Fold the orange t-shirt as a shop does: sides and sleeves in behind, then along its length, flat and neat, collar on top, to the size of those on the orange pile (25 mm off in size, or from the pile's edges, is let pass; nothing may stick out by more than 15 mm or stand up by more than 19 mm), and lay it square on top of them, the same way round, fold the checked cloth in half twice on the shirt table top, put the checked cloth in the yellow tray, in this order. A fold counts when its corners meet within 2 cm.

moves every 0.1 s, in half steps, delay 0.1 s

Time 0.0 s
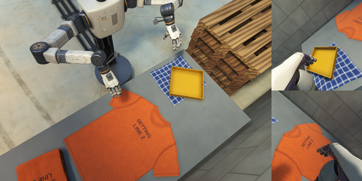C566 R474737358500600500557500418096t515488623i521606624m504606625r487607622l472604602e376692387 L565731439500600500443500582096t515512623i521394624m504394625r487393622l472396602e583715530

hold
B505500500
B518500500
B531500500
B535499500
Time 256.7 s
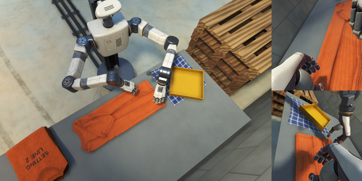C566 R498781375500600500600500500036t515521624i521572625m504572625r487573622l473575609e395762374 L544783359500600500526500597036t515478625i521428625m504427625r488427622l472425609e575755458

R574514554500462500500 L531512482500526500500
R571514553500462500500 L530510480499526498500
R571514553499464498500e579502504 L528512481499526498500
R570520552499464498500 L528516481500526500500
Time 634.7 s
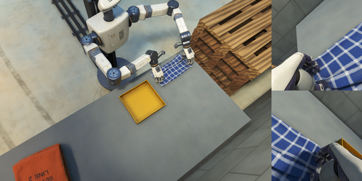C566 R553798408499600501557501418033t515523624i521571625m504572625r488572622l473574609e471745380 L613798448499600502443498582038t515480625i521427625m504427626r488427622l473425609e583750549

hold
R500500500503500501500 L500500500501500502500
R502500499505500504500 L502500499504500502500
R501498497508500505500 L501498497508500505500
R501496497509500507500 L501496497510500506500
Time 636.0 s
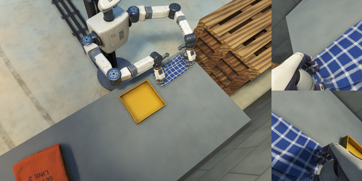C566 R553796408486597520555524420035t515522625i521572625m504572625r488573622l473575609e471746380 L613796448486597520445476580038t515480625i521427625m504427626r488427622l473425609e586749538

hold
hold
hold
R497500502 L499500503
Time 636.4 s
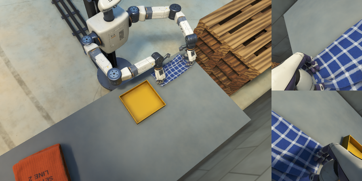C566 R553796408484596523554528421035t515522625i521572625m504572625r488573622l473575609e472746381 L613796447484596523445472579038t515480625i521427625m504427626r488427622l473425609e586748536

R495500503 L498500504
R494500506 L497502506
R494500510502500499500 L495502508
R494502513 L496502509
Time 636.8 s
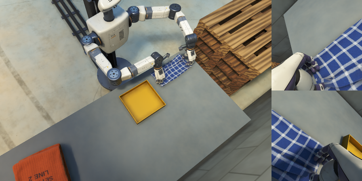C566 R553796409484596522554527421035t515522625i521572625m504572625r488573622l473575609e472746380 L613796448485596523445473579038t515480625i521427625m504427626r488427622l473425609e586748537

R490502515 L494500510
R489502513 L493500511
R489500513 L492500510
R490500515e499494498 L493500511
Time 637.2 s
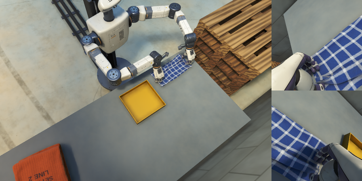C566 R551796411485596523554528421035t515522625i521572625m504572625r488573622l473575609e471747380 L611796450485596523445473579038t515480625i521427625m504427626r488427622l473425609e586748539

R489500516e499492498 L493502511
R489500516 L492502514
R490500515 L489500513
R490502515 L490498515
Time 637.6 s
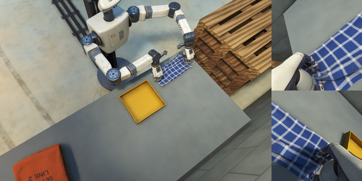C566 R548796414485596523555528421035t515522625i521572625m504572625r488573622l473575609e471746380 L610797453485596523445473579038t515480625i521427625m504427626r488427622l473425609e585748542

R490500515 L490500515
R489500513 L490500515
R490500515 L490500515
R490500515 L490500515
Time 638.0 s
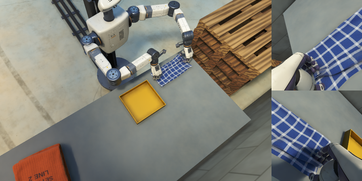C566 R546796417485596523554528421035t515522625i521572625m504572625r488573622l473575609e471746380 L608796456485596523445473579038t515480625i521427625m504427626r488427622l473425609e585748545

R490500515 L489500516
R491500512 L489500513
R493500511 L493500511
R495500508 L495500508
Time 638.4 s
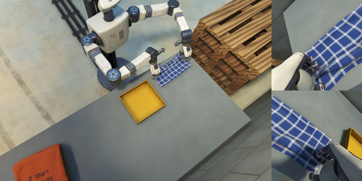C566 R544796420485596523555528421035t515522625i521572625m504572625r488573622l473575609e471747380 L606796459485596523445473579038t515480625i521427625m504427626r488427622l473425609e584748548

R497500506 L497500506
R498500504
hold
hold
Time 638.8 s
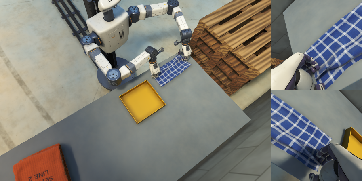C566 R544796422484596523554528421035t515522625i521572625m504572625r488573622l473575609e471747380 L605796460485596523445473579038t515480625i521427625m504427626r488427622l473425609e583748550

hold
R500502500499500498500t500506500i500495500m500496500r500495500l500496500 L502498499t500506500i500494500m500494500r500493500l500493500
R500502500496500498500 L501496497497500499500
R502502499494500497500t500506500i500495500m500496500r500495500l500495500 L502492496l500495500
R502500499492500495500t500505500i500494500m500496500r500495500l500495500 L502488496496500498500i500498500
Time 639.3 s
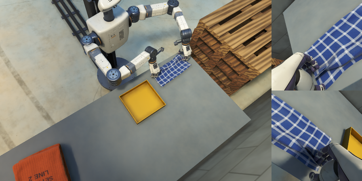C566 R544797422485596522555527421028t515525625i521568626m504569625r488569622l473572609e471747380 L605796460485596522445473579046t515484625i521423626m504423626r488422622l473419609e583748550

R502500499491500493500t500505500i500495500m500496500r500495500l500495500 L500486493495500496500
R502502499491500493500i500494500m500496500r500495500l500495500 L496484489492502495500
R501502497490500494500t500505500i500494500m500496500r500495500l500495500 L485486483490502494500
R501504497490500494500t500505500i500494500m500496500r500495500l500494500 L477488481489500493500
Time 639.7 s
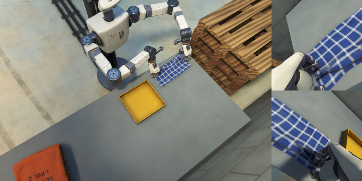C566 R544797421489598517556520419017t515531625i521562626m504565625r488563622l473566609e471746380 L605793458487597519445477580050t515486625i521421625m504421626r488420622l473418609e583748550

R502502499491500493500t500505500i500494500m500496501r500495500l500494500 L472490480489500493500
R502502499492500495500t500505500i500494500m500496501r500495500l500494500 L470492481489500493500
R502502496492500495500t500505500i500494500m500495500r500495500l500494500 L468496482489500493500e499494503
R501502497492500495500t500505499i500493499m500494499r500495500l500494500 L467500483491500493500
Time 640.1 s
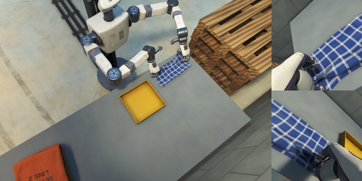C566 R545797420493599510556512418006t515537625i521555626m504560626r488557622l473559609e471746380 L600791454492599511444487582050t515486625i521421625m504421626r488420622l473418609e583748551

R502502499492500495500t500505499i500493498m500494499r500495500l500494500 L468502482492500495500
R502502499495500496500t500507500m500495500r500495500l500494500 L467504483492500495500
R502502499495500496500t500502499i500497499m500495500r500495500 L470504485492500495500
R499502498496500498500t500502499m500495500r500496500 L475504489494500497500
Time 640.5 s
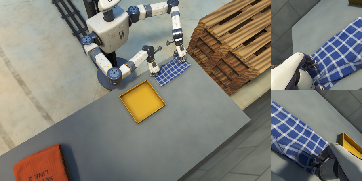C566 R545798420496600505557507418000t515538625i521552626m504554625r488551622l472552610e472745381 L594792450496600505444494582050t515486625i521421625m504421626r488420622l473418609e583748551

R500500500496500498500m500494499 L481504491496500498500
Rt501508498i499497499m500499499 L487502494
Rt501515496i499494498m500499498 L494502497499500498500
Rt502521493i499490496m500497497
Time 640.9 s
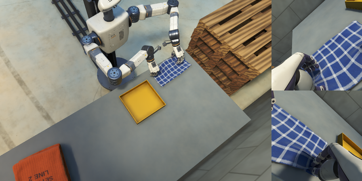C566 R545798420498600503557504418000t515537625i521551626m504550626r488548622l473549610e472745381 L589792448499600502444497583050t515486625i521421625m504421626r488420622l473418609e583748550

Rt502522492i499488495
hold
hold
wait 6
L505500501t500494500i500505500m500506500r500505500l500504500
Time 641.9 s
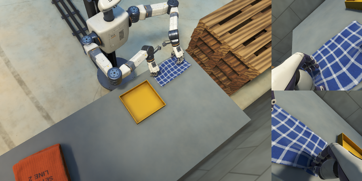C566 R545798420498600503557504418000t514541625i522553626m503552625r488547622l473549610e472745381 L589792448499600502444498583050t515486625i521421625m504421626r488420622l473418609e583748550

L510500506
L519498512t500494500i500505500m500506500r500505500l500504500
L525498515498500501500t500496499m500502499r500504500l500504500
L532498518t500491498i500505499m500503499
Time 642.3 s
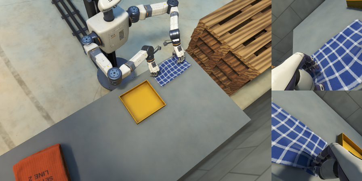C566 R545798420498600503557504418000t514541625i522553626m503552625r488547622l473549610e472745381 L592792449499600502443498582038t515480625i521426626m504427626r488425622l473422609e583748552

L536498521t500499500i500501500m500501500
L537498523
L538498522m500499500
L536498521t500502500
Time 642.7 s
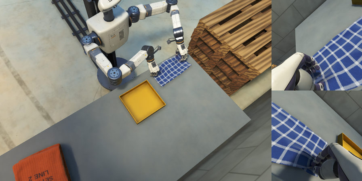C566 R545798420498600503557504418000t514541625i522553626m503552625r488547622l473549610e472745381 L599792454499600501444498583034t515477624i521428625m504428626r488427622l473425609e581748556

L529498518499500498500
L522498513
L515498510
hold
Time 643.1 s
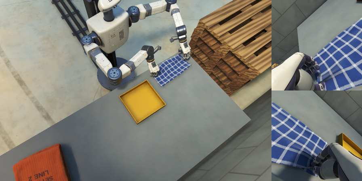C566 R545798420498600503557504418000t514541625i522553626m503552625r488547622l473549610e472745381 L605791457499600501444499583036t515479624i521428625m504428625r488427622l473425609e580748559

hold
hold
L500502500497500499500
R502496499497500499500 L499506503496500498500
R502494499e500486500 L500510504492498495500
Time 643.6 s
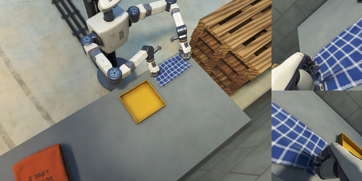C566 R545798420498600503557504418000t514541625i522553626m503552625r488547622l473549610e472745381 L605791457499600500444500583036t515479624i521428625m504428625r488427622l473425609e580748560

R502492499e500488500 L500512507490498492500
R503488498499500498500 L500516507488500491500
R504484495 L500516507485500490500
R504482495497500499500 L499518505486500492500
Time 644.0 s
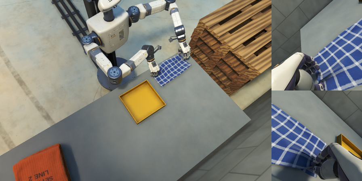C566 R546796419499600502557502418000t514541625i522553626m503552625r488547622l473549610e472743381 L605794458505600494443508582036t515479624i521428625m504428625r488427622l473425609e578749564

R506480494 L498514504489500493500
R508480493 L498512501491500493500
R508482490 L501508497492500495500
R508482490 L503506494495500496500
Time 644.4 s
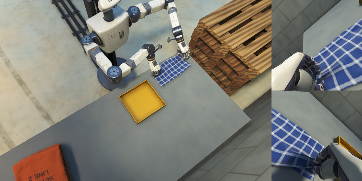C566 R547792418499600501557501418000t514541625i522553626m503552625r488547622l473549610e472741381 L605797459510598485444518581036t515479624i521428625m504428625r488427622l473425609e575749568

R509484492 L507504491
R510484489 L510502489
R510486489 L511500487
R512484488 L509500488
